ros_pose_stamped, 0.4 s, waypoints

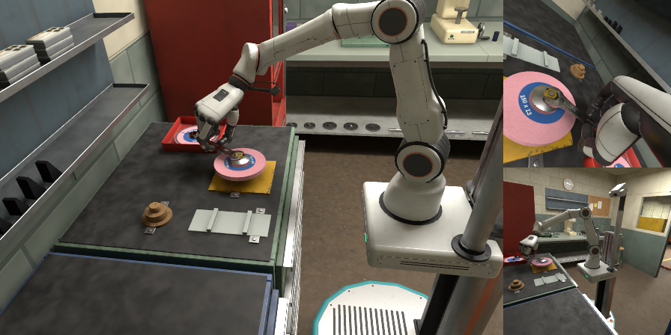R 637 -40 57, 19 9 -98, 59 79 18, 2, tips 23 51 153, 25 86 157, 9 64 89, -14 61 80, -29 55 75. Base. Camera 336 896 667, 17 -80 -57, -98 -17 -5
pose: {position: {x: 0.6373, y: -0.0397, z: 0.0570}, orientation: {x: 0.316, y: 0.943, z: 0.071, w: 0.075}}
gripper: {position: 0.0021}
thumb: {thumb_x: 0.0226, thumb_y: 0.0513, thumb_z: 0.1529}
index: {index_x: 0.0250, index_y: 0.0857, index_z: 0.1574}
middle: {middle_x: 0.0089, middle_y: 0.0638, middle_z: 0.0894}
ring: {ring_x: -0.0141, ring_y: 0.0608, ring_z: 0.0802}
little: {little_x: -0.0294, little_y: 0.0547, little_z: 0.0755}
base: {forward: 0.0000, left: 0.0000, turn_left: 0.000}

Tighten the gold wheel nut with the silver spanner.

pose: {position: {x: 0.6209, y: -0.0587, z: 0.0551}, orientation: {x: 0.404, y: 0.907, z: 0.080, w: 0.091}}
gripper: {position: 0.0000}
thumb: {thumb_x: 0.0263, thumb_y: 0.0650, thumb_z: 0.1467}
index: {index_x: 0.0284, index_y: 0.0678, index_z: 0.1480}
middle: {middle_x: 0.0089, middle_y: 0.0642, middle_z: 0.0901}
ring: {ring_x: -0.0143, ring_y: 0.0609, ring_z: 0.0796}
little: {little_x: -0.0288, little_y: 0.0555, little_z: 0.0756}
base: {forward: -0.0001, left: 0.0000, turn_left: 0.000}
